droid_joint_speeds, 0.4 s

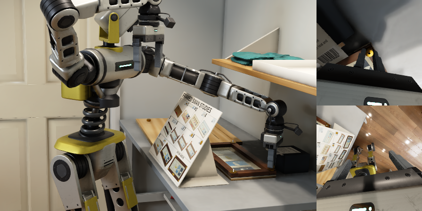R joints 147 43 -106 114 -44 97 -113, 303 -157 435, 0 0 -100, 0 -100 0, 110. L joints 70 25 -74 42 -107 81 18, 589 274 53, 0 0 -100, 4 -100 0, 22. Torso joints 451. Base. Camera 1039 -1373 600, -49 85 -20, 86 50 3

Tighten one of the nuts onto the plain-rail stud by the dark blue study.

[0.00, 0.00, 0.00, 0.00, 0.00, 0.00, 0.00, 0.00, 0.03, 0.02, -0.11, 0.01, 0.09, -0.04, -1.93, 0.89, 0.000, 0.000, 0.000, 0.000]
